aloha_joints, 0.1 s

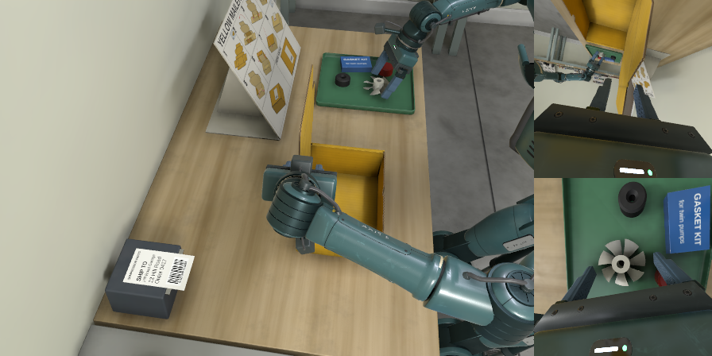R joints 117 93 -126 121 -102 60 16, 406 -389 25, 38 11 -92, 27 -96 -1, 102. L joints 97 50 -86 66 -32 80 108, 556 208 247, 2 -87 -49, 100 2 1, 40. Torso joints 291. Base. Camera 504 871 909, 12 -69 -72, -99 -17 0
[1.697, 0.872, -1.502, 1.156, -0.565, 1.398, 1.881, 0.37, 2.038, 1.617, -2.203, 2.113, -1.779, 1.042, 0.275, 0.92, 0.291, 0.000, 0.000, 0.000]

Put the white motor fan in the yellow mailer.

[1.696, 0.872, -1.502, 1.156, -0.565, 1.398, 1.881, 0.37, 2.022, 1.606, -2.214, 2.110, -1.802, 1.014, 0.291, 0.92, 0.291, 0.000, 0.000, 0.000]
